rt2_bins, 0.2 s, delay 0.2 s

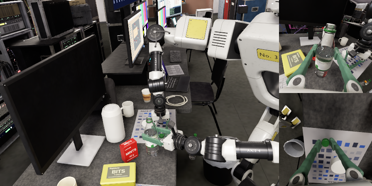R 438 -452 30, 0 0 -100, 88 -47 0, 30. L 607 -330 199, 21 -96 -18, -98 -21 0, 58. Camera 1073 339 833, -48 -75 -45, -81 58 -9

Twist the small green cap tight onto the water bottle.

0 131 130 164 127 128 147 255 128 128 128 128 128 128 156
